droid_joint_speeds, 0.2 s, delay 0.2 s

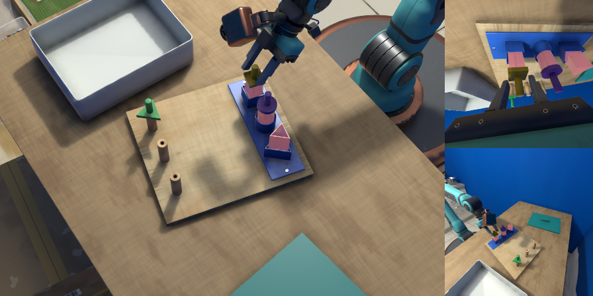R joints 22 -22 121 0 45 0, 525 -186 127, 55 -22 -81, 37 93 0, 40. Camera 1313 233 1373, -41 -26 -87, -54 84 0

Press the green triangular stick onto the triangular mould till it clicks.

[0.17, 0.31, -0.30, 0.19, 0.00, -0.33, 0.63]
